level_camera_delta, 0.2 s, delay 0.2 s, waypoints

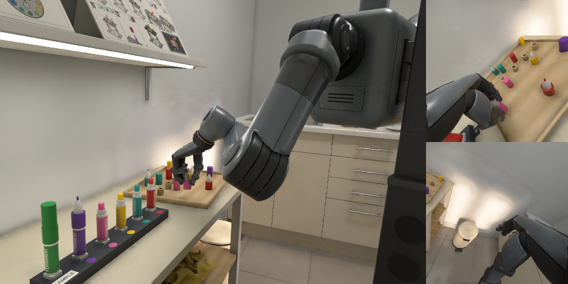R 446 76 1306, 0 100 0, -70 0 71, 96, tips 17 -13 122, 29 106 123, 6 107 125, -18 107 121. L -66 290 900, 0 100 0, 87 0 -49, 17, tips 17 -31 123, 25 -65 124, 6 -64 124, -13 -40 63. Base. Camera 358, 1 18 98, 100 -4 0

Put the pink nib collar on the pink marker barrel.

R500500500499499500500 L434461450500472500485t501486496i499509498m500508497r500500496 B500500500
